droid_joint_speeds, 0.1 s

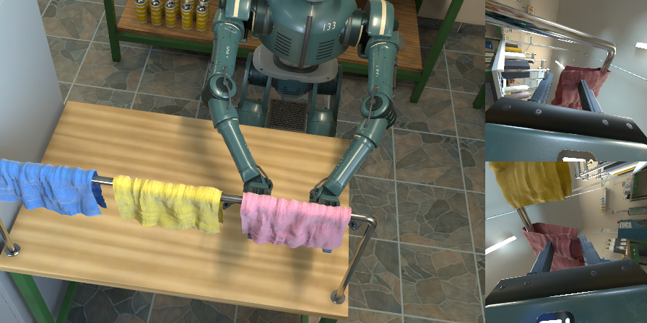R joints 83 4 -110 38 -45 -60 52, 784 -89 1087, 85 -1 53, 53 0 -85, 49. L joints 85 2 -122 36 -37 -62 58, 784 89 1070, 85 -1 52, -52 1 85, 49. Torso joints 335. Base. Camera 1479 -118 2210, -61 -1 -79, -11 99 7

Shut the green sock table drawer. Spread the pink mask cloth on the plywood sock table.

[0.02, 0.02, 0.02, 0.05, 0.02, 0.00, -0.04, 0.55, 0.00, -0.02, 0.01, -0.05, 0.00, 0.04, 0.00, 0.55, -0.001, 0.000, 0.000, 0.00]
